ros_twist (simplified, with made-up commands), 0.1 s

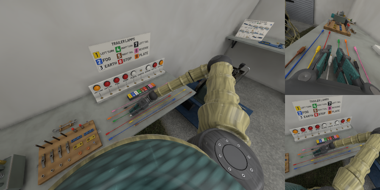R 536 -142 39, -13 93 -34, 99 14 -1, 17. Base. Head -26 49. Camera 121 -35 746, 59 -29 -76, -44 -90 0

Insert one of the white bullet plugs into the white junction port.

twist: {linear: {x: 0.004, y: -0.002, z: -0.020}, angular: {x: 0.00, y: 0.00, z: 0.00}}
gripper: {position: 0.017}
cmd_vel: {linear: {x: 0.000, y: 0.000}, angular: {z: 0.00}}
head: {pan: 0.00, tilt: 0.00}
